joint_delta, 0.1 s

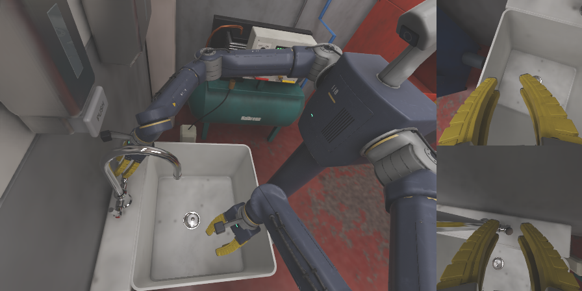R joints 79 13 -85 73 -149 81 44, 797 -3 984, 52 11 -85, -2 -99 -14, 40. L joints 98 49 -120 135 -159 94 84, 507 273 962, 44 15 -88, 31 -95 0, 42. Camera 645 366 1623, -26 -55 -80, -97 19 18

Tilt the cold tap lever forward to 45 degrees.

R495497500493495492502498 L500500500500500500500498
